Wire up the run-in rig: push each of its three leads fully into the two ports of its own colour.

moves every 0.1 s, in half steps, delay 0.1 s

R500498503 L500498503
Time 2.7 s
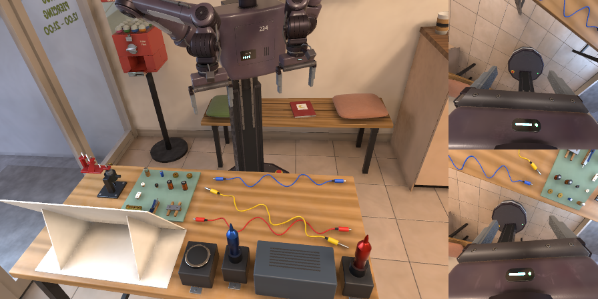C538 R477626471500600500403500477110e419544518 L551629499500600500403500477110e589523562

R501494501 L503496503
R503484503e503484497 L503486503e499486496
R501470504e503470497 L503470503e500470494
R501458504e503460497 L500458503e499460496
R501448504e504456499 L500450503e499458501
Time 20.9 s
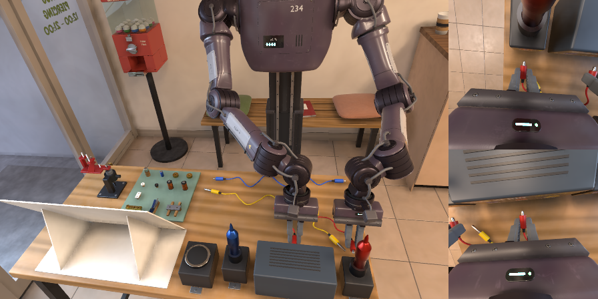C538 R530682375495596474402500519012e486617463 L567682368495596473402500518012e615621451

hold
hold
R499500501
hold
L497496503
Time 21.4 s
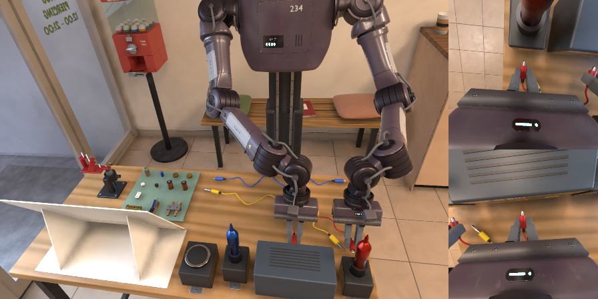C538 R529682375495596474402500519012e486616462 L566682368495596473402500518012e615621451

hold
hold
hold
R496496496 L496498493500502500500
R494496486 L493496484
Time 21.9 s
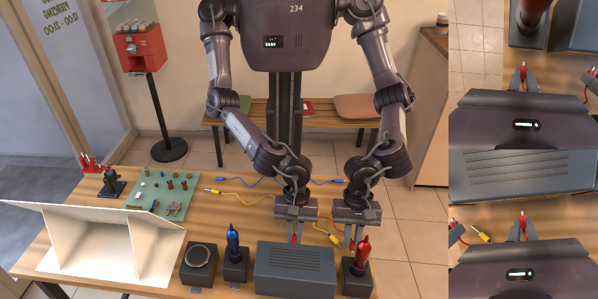C538 R529682375495596474402500519012e486616462 L566682368495596473402500518012e615621451

R494496483 L494496483
R494496486 L496498484
R496496490 L496498487
R497498492 L496496490
R497498492 L496496493
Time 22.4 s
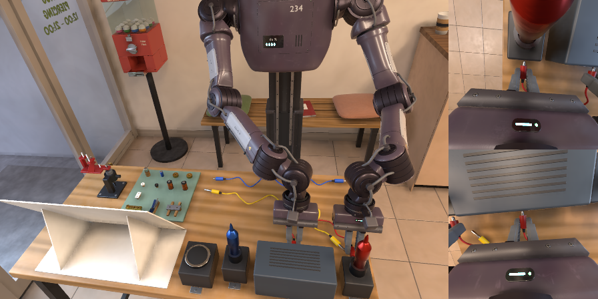C538 R528682370495596474402500519012e487613459 L565682363494596473402500519012e612619447

R496498493 L497498494
R496496493 L497498492
R496496490 L496496490
hold
hold
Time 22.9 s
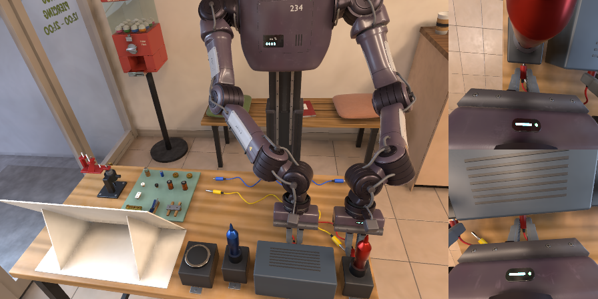C538 R528682369495597475402500519012e489611457 L565682362495596474402500519012e611618446

L497496494
hold
hold
R496496487 L496496487
R494496480 L494496480
R493496476494500500500 L493496479496498501500
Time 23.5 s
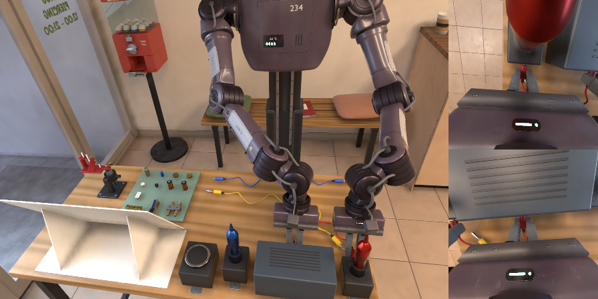C538 R528682369495597475402499518012e489610457 L565682361495596474402500519012e610618445

R493498476 L494496480
R494496480
hold
hold
R496496490 L496496490
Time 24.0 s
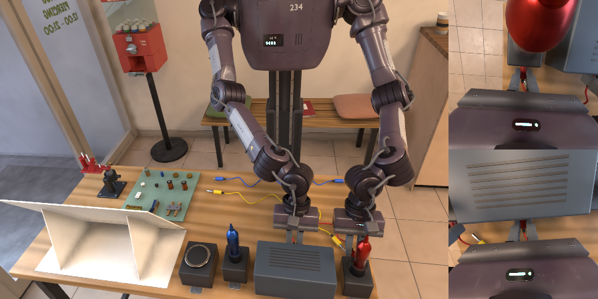C538 R528682368495597475402499518012e490609455 L565682360495596474402500519012e609617444

R497496497 L497496497
R497496503497502500500 L499496501
R497496506 L499496504
R497496506 L499496504
L499496504
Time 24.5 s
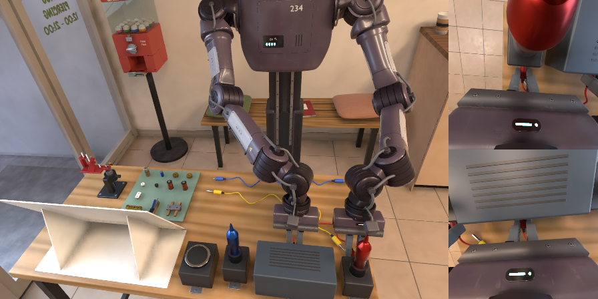C538 R528682368495596474402500519012e489611457 L565682360495596473402500519012e611618445

hold
hold
hold
R497496506500500500500
L499494510
hold
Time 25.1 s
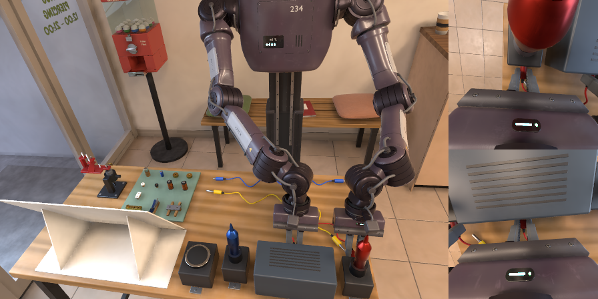C538 R528682368495596474402500519012e488612458 L565682360494596473402499518012e611618446

hold
R497496506500500500521 L499494510501502499521
hold
hold
L499494510500500500500
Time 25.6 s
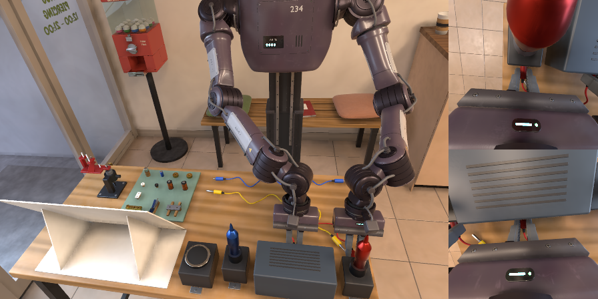C538 R528682368495596474402500518012e488612458 L565682360495596473402500519012e612618446

hold
hold
hold
hold
R500498503 L497498500
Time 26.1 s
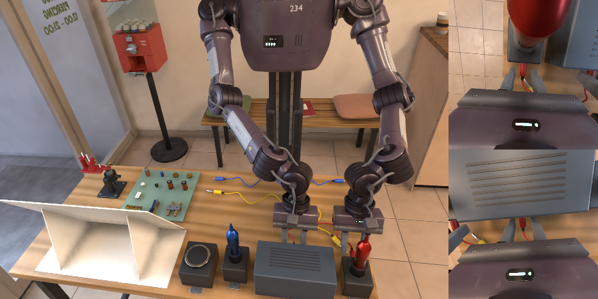C538 R528682368495596474402500518033e488611458 L565681362495596473402500519033e612618446

R499482513 L497492503
R493462524 L500488506
R482452538499508499500e482524521 L500484508
R470454549499518499500 L500480511
R464462552499528499500 L497478511500498500500
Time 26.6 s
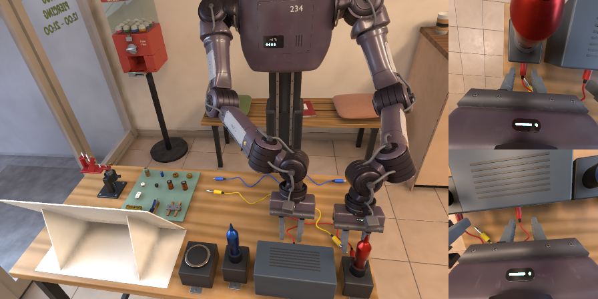C538 R525674374494596473403500523033e485616461 L565679362495596473402500519033e612619446

R460472551499534499500 L497476511500496500500
R462482549499536499500 L500474514500492500500
R462488547499536499500 L500472517500488500500
R463490545499536499500 L499472518500488500500
R463490545499536499500 L494474520500488500500
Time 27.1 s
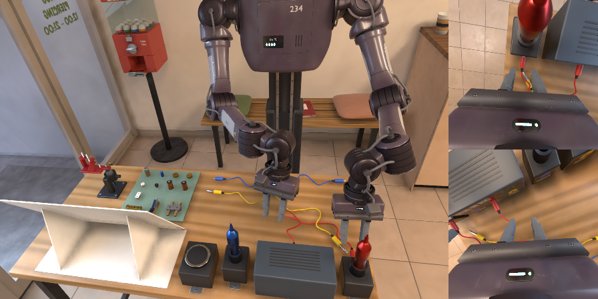C538 R515668387487596475415503553033e484626475 L565672365496596472401499512033e610620448

R463492542499536499500 L494478523501488499500
R465496541499536499500 L491480523501488499500
R466498539499534499500 L489480520499488499500e452520522
R466498539499534499500 L491486523500486500500e438530542
R466498539497536497500 L493492530500486500500e448522541
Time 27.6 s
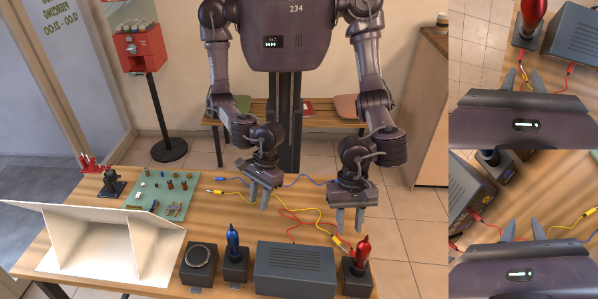C538 R506667398481596479438505578033e483632487 L563667370500596472400500500033e601624452

R466498539497536497500 L494492528500488500500e466516528
R467500538499534499500 L494494525500488500500e477512523
R469502537499534499500 L491498525501486499500e486510520
R469502537499536499500 L493502524500486497500e497508520
R467502538499536499500 L491504525499488499500e504508518
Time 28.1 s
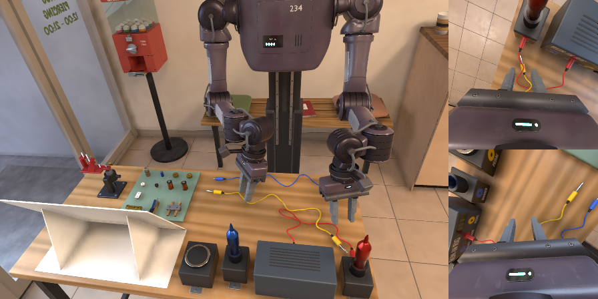C538 R497667408477596484468508594033e480634496 L561666377503596473401500487033e590630462

R467504538497536500500 L491506525500488500500e508508517
R467504538497536500500 L490508524500488500500
R469504540497534497500 L491512523500488500500
R469506540497534497500 L493514521500488500500
R466508539499536499500 L493516521500488500500
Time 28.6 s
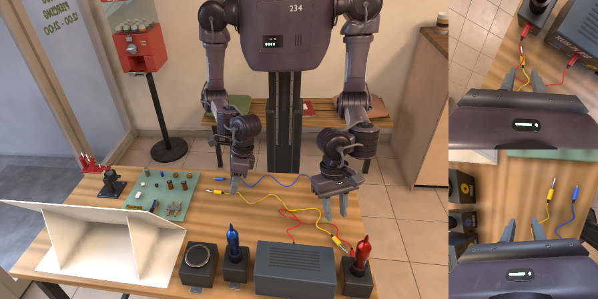C538 R488668418474596490502511599033e476636505 L558669383507596474403500475033e592632467

R465508541499536499500e496502530 L493518518499488501500
R465510541499534499500e497502534 L493520516499488501500
R466512542499534499500e493500535 L496520513500490500500
R463516545499536499500e491496537 L497518511500492500500
R462520544499534499500e490496538 L499514507500494500500
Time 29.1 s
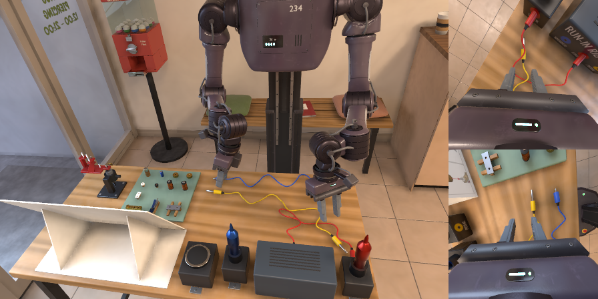C538 R478671429474596498536512593033e474636516 L557675387510596474406500465033e597633469

R469526537499530499500e491496531 L500512506500496500500
R477526528497524500500e493496524 L500510503500496500500
R487516516497514500500e494498511
R497506506500504500500
hold
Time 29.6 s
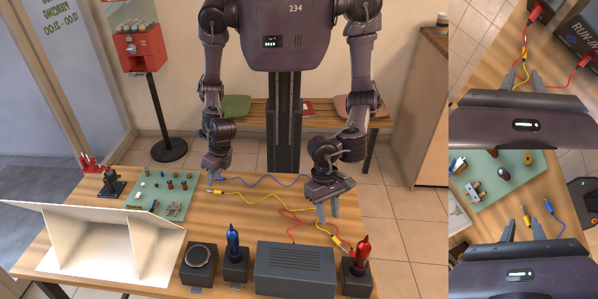C538 R471677437475597502555513582033e472635524 L556678388511596474408500461033e600632468

R501498501
hold
hold
L501500501
L501500499
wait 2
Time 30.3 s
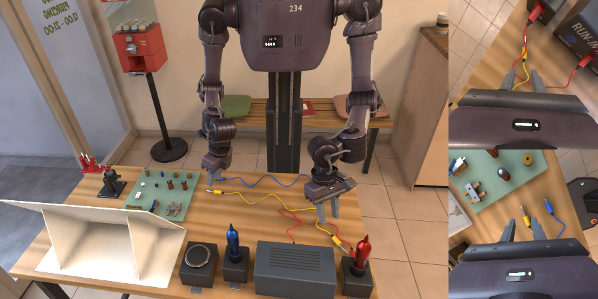C538 R471677437475597502555512583033e472635524 L557678387511596474408500461033e600632467

hold
R506502500501496499500 L501506501500504500487
R510504499503492500500 L500516500500508500500
R511508497506488500500 L499522499
R507512499507486501500 L497524497
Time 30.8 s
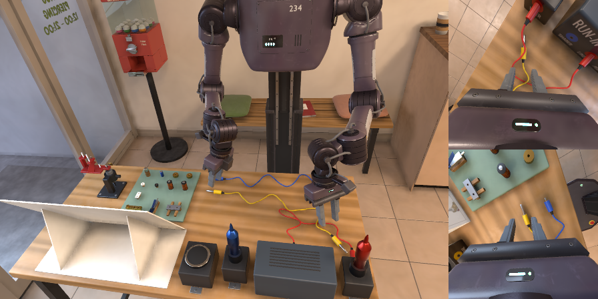C538 R472678436475597503551511585033e473635523 L556680387510596474406500465032e602632466

R506514500506484500500 L500526497
R504514501506484500500 L503528497
R504514501507486499500 L504526496
R504514501507486499500 L504524496
R503514503506486500500 L507518493
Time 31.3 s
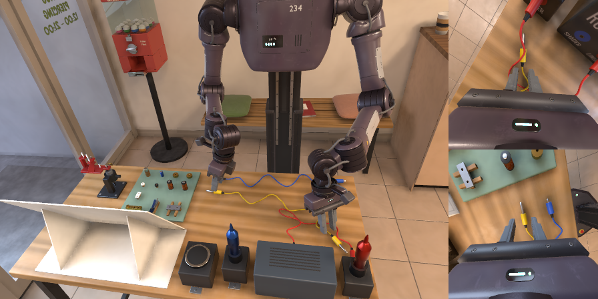C538 R474682436475597506538505592033e473635521 L557688386510596474406500465020e608629462

R501516501506486500500 L513510490
R501520501506488500500 L511504486
R501520501503490500500 L510500482
R500520503503494500500 L509498480
R501518501 L509498480
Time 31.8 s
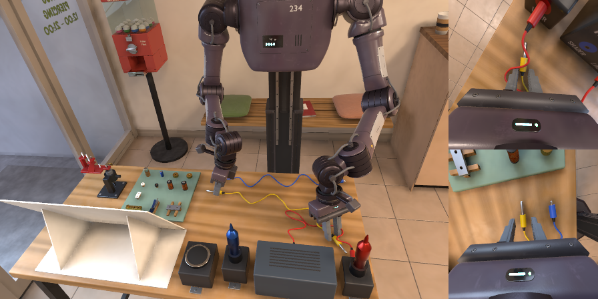C538 R474688436474596507528500596033e472635520 L559691381510596474406500465020e610627459

R501514501 L506500486
R500508500 L506500492
hold
R501500501
R501500501
R501500501500500500466 L501498501500500500479
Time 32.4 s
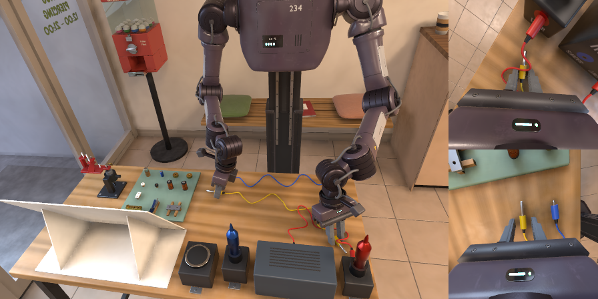C538 R474691436474596508527500596033e471635519 L560691378510596474406500465020e609626457

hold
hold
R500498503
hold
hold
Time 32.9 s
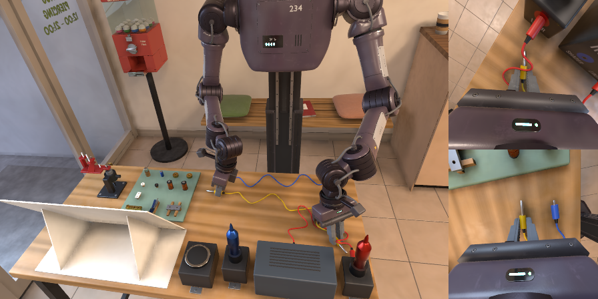C538 R474691436474596508527500596013e471635519 L560691378510596474406500465013e609626457

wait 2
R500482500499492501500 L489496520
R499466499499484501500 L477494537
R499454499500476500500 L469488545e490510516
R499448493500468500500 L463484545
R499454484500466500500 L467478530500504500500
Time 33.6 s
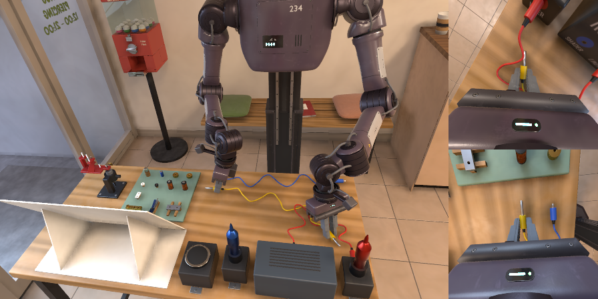C538 R474684435473596504516500599013e472635520 L556689385510596474406500465013e608628460

R496462479500466500500 L476472513500506500500
R496466470500464500500 L482466504500508500500
R496470465500464500500e520504469 L484464504500512500500
R494478463500466500500 L486468506500514500500
R494484463500466500500 L483474506500514500500
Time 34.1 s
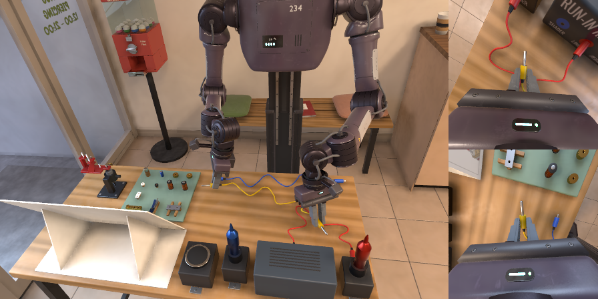C538 R473674428473596495482500598012e476636516 L549682389508596473404500471013e602631464

R494490463500464500500 L476482504500514500500
R496498465500464500500 L470486504500514500500
R496502465500466500500 L462490504500514500500
R496502465500466500500 L459492504500516500500
R497504466500466500500 L455492503500518500500
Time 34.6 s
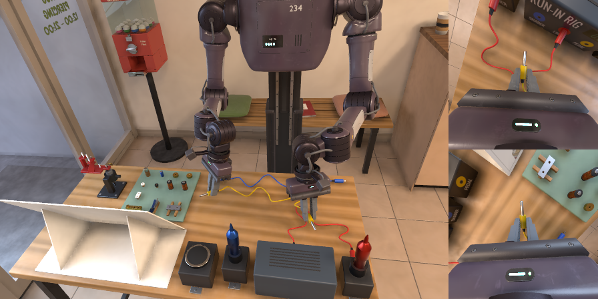C538 R471672417476596487450500587012e477636509 L542677390504596473401500485013e596631463

R497506466499466501500 L452492500500518500500
R497506466499464501500 L452494500500516500500
R497508466499464499500 L452496497501516501500
R497508463499466499500 L456496496501516501500e482480465
R497508463500466500500 L460496494499516501500
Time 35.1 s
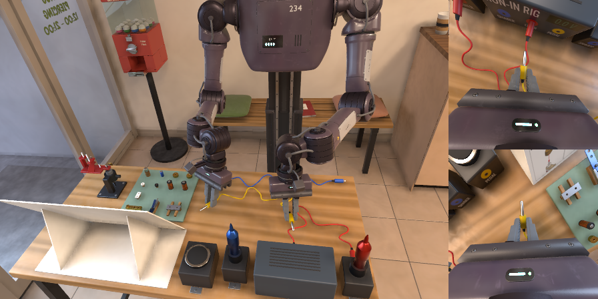C538 R470675407482596479424500565012e474635502 L528676389500596473400500501013e591628458

R497510463500464500500 L465498490499514501500
R497512463500464500500 L472504486500512500500
R499514462500466500500 L475512480500510500500
R496518462500466500500e458476457 L475520474501510501500
R497518466500470500500 L480524472501508501500
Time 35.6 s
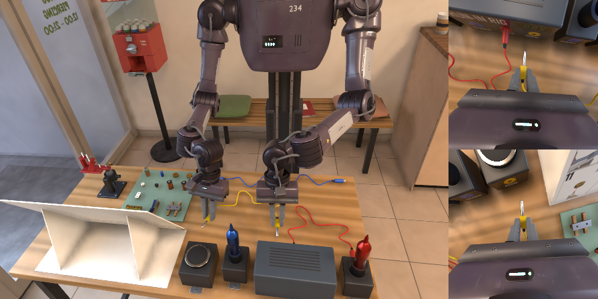C538 R469679396490596475407500536012e468632493 L518677385497596473401500514013e587622449

R497514475500478500500 L486522475499506501500
R500508489499486499500 L494512489
R501500499 L501500499
hold
hold
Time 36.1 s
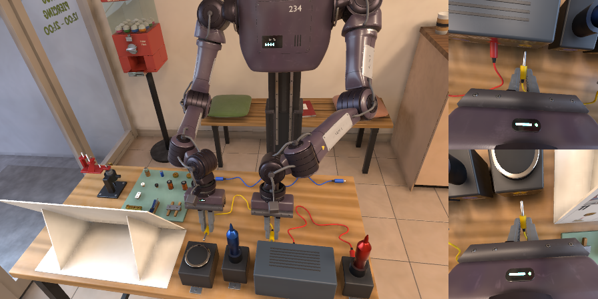C538 R468682390495596473402500518012e462628488 L515682379495596473402500518013e586618444

hold
hold
hold
L504498501
hold
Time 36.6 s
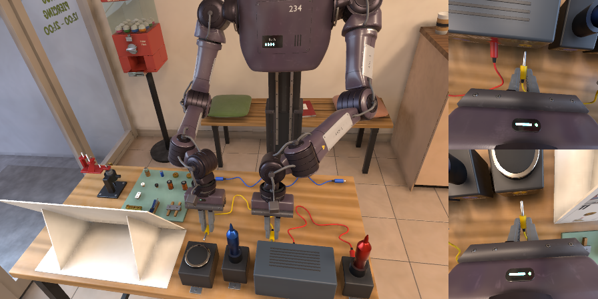C538 R468682390495596473402500518012e462628488 L515682379495596473402500518013e586618444

hold
hold
R501494499511500500500
R501490496521500499500
R503488494524500496500
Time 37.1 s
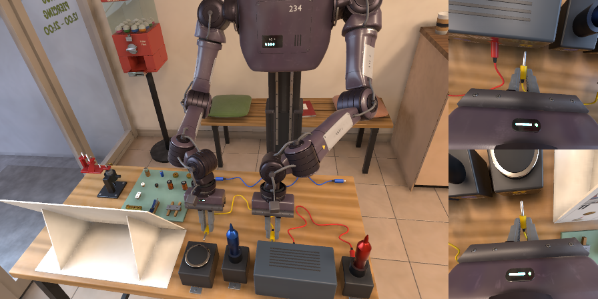C538 R468682390495597477402500519012e464628486 L515682380495596473402500518013e586618444

R504490496521500496500
R506492500513500499500
R503494503 L501498504
hold
hold
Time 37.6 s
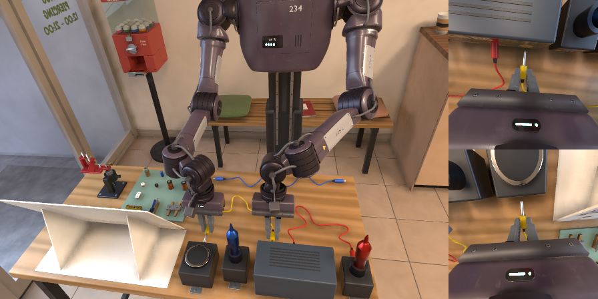C538 R468681388498600491402499518012e471624474 L515682379495596473402500518013e586618444

hold
hold
R501500499 L500496497
R500502494 L500496494
R499502496 L500496494
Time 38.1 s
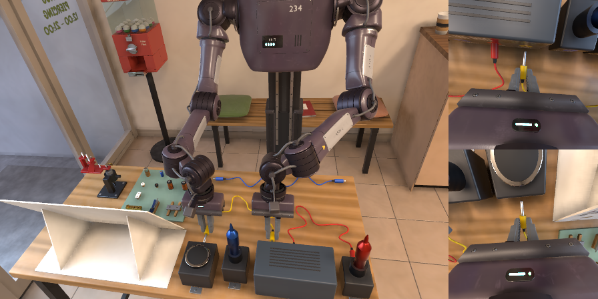C538 R468681388498600491402499518012e471624474 L515682379495596473402500518013e586618444

R500500497 L500496497
R501500496 L500496494
R501498493 L500496492
R500496492 L500498492
R499496493 L501498493
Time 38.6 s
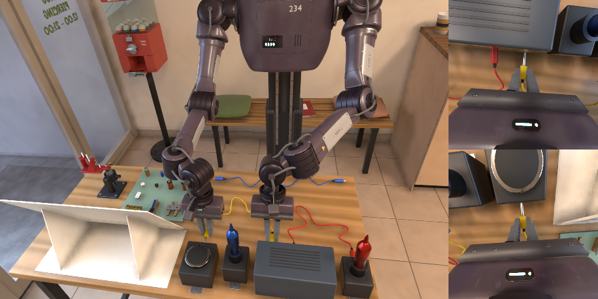C538 R468681386498600491402499519012e469622473 L514682377495596474402500518013e584616443

R500496494 L501496493
R500496494 L500496494
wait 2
L501496501
hold
R503496500 L501496499
R501496493 L500496492
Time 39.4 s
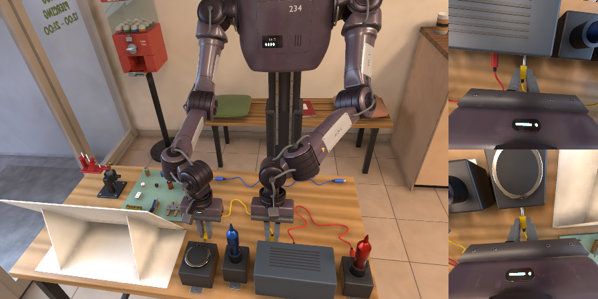C538 R467681384498600491402500518012e468621471 L514682375495596474402500518013e583615442

R500496483 L499496484
R497498477 L497496477
R496498473 L496496470
R497498475 L497496475
R496498470 L496496470
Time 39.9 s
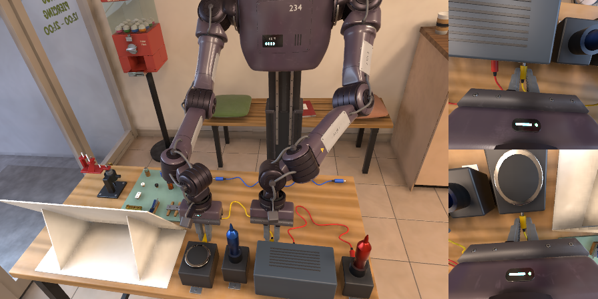C538 R467681381498600493402499518012e467617467 L513682372495597475402500519013e580612440

R494498466494500500500 L494498466
R494496466 L494498463493500501500
R497496475
R499496482 L497496480
hold
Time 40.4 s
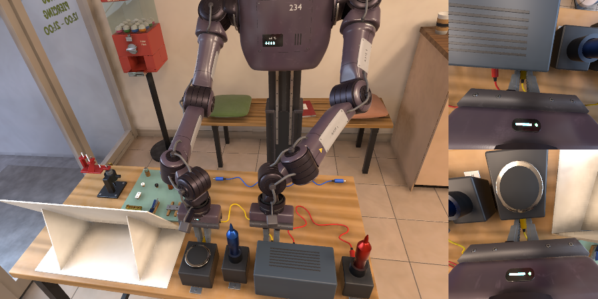C538 R466682379498600493402499518013e467615464 L513682370496597475402501519013e578609438

hold
R500496489 L499496487
R501496496 L500496494497498503500
R501496501 L501496499
R503496503 L503496503
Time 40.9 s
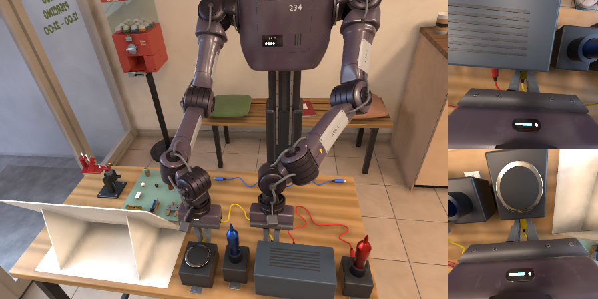C538 R466682379498600493402499518013e467616465 L513682370495597475402500519013e579610438

R503496503 L503496503
R503496503497500500500
hold
hold
R503496503497500500521 L503496503497500500521
